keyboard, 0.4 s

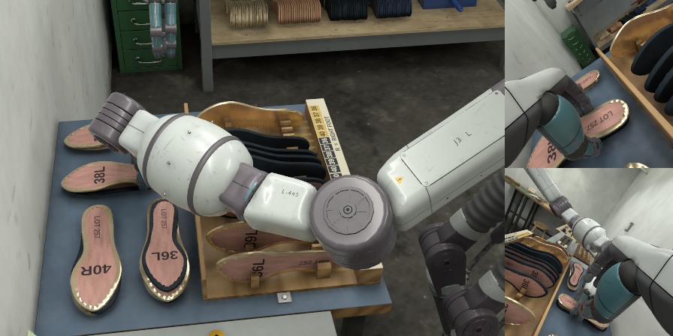R -170 779 1270, 5 91 -42, 11 -42 -90, 36, tips 21 29 153, 30 86 155, 5 87 155. L -215 968 1109, -1 100 6, 12 6 -99, 50, tips 21 -20 153, 30 -89 154, 6 -91 154. Base. Camera 993, 0 66 75, 100 -1 0

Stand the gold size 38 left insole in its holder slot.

R> a1 s2 x1 L> d13 r50 s14 i13 j1 x15 middle 0 1 0
